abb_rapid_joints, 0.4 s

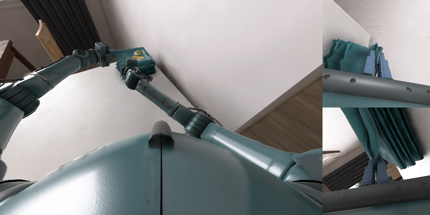R joints 45 -16 -51 63 -26 -46 -22, 636 169 882, 91 30 -28, -34 16 -93, 7. L joints 67 38 -72 51 136 -22 14, 751 264 887, 81 -50 -31, 17 -30 94, 8. Torso joints 317. Base. Head 0 54. Camera 102 0 1235, 58 0 -81, 0 -100 0
T_ROB_R: MoveAbsJ [44.8,-15.9,-51.2,62.9,-25.9,-46.0,-21.7], vmax, fine, tool0;
T_ROB_R: g_MoveTo 6.8;
T_ROB_L: MoveAbsJ [67.4,38.1,-72.0,50.9,136.5,-21.9,13.5], vmax, fine, tool0;
T_ROB_L: g_MoveTo 7.8;
Set_torso [317.5];
Set_base [0.0,0.0,0.0];
Set_head [0.0,54.3];

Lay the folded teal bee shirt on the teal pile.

T_ROB_R: MoveAbsJ [44.9,-16.1,-51.9,62.0,-26.8,-46.0,-22.1], vmax, fine, tool0;
T_ROB_R: g_MoveTo 5.5;
T_ROB_L: MoveAbsJ [65.7,37.4,-69.7,50.0,137.1,-22.3,11.0], vmax, fine, tool0;
T_ROB_L: g_MoveTo 6.1;
Set_base [-0.1,0.2,0.0];
